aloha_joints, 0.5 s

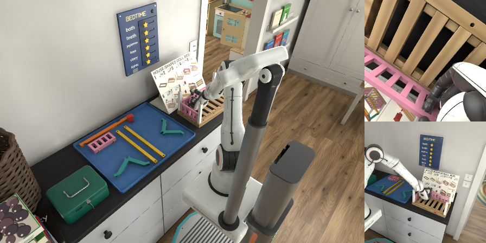R joints 45 25 115 77 25 60, 621 -405 92, 97 -15 -19, -20 -4 -98, 0, tips 24 51 155, 25 82 157, 9 64 89, -15 61 80, -31 59 73. Torso joints 571. Base. Camera -237 675 1086, 49 -57 -67, -75 -66 2
[0.784, 0.442, 2.000, 1.340, 0.431, 1.049, 0.00, 0.024, 0.051, 0.155, 0.025, 0.082, 0.157, 0.009, 0.064, 0.089, -0.015, 0.061, 0.080, -0.031, 0.059, 0.073, 0.571, 0.000, 0.000, 0.000]

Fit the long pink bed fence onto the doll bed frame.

[0.782, 0.440, 2.001, 1.333, 0.427, 1.057, 0.04, 0.024, 0.048, 0.155, 0.025, 0.087, 0.157, 0.009, 0.063, 0.092, -0.015, 0.060, 0.081, -0.031, 0.058, 0.075, 0.571, 0.000, 0.000, 0.000]
